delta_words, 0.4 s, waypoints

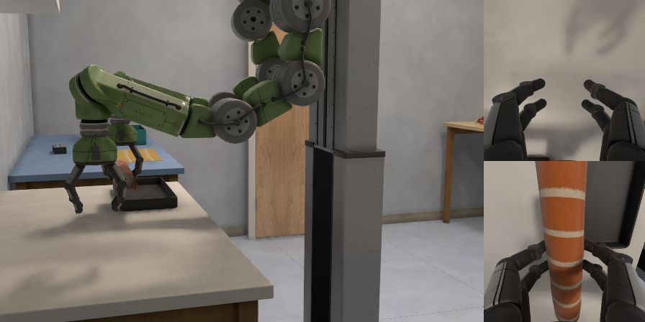R -351 301 1680, 0 100 -1, 97 0 25, 48, tips 18 -31 147, 18 33 147, -18 34 147, -18 -31 147. L -314 286 1236, 0 100 0, -97 0 -24, 59, tips 19 37 147, 18 -38 147, -18 -38 146, -18 38 147. Base. Camera 407, 0 15 99, 100 0 0

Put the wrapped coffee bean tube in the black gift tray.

R right 31 down 11 away 123 ccw 1 close 15t500515496i500477494m500477494r500523493 L right 0t500500500i500500500m500500500r500501500 B500500500
